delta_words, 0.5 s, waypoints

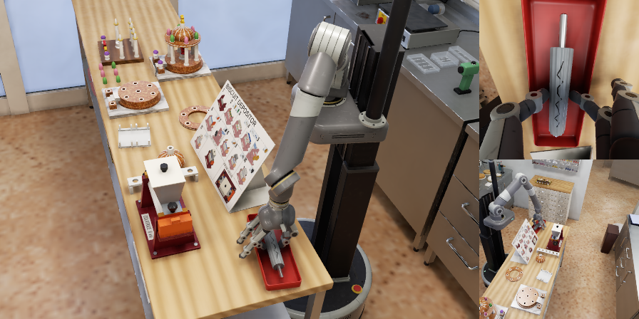R 174 1297 1155, -1 100 0, -98 -1 -19, 36, tips 0 -31 176, 30 103 173, 0 29 178, -30 99 175. Base. Camera 1333, 3 64 77, 100 -5 0

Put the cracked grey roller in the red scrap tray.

R left 1 up 45 away 1 open 20t500490500i500520486m500510500r500522486 B500500500
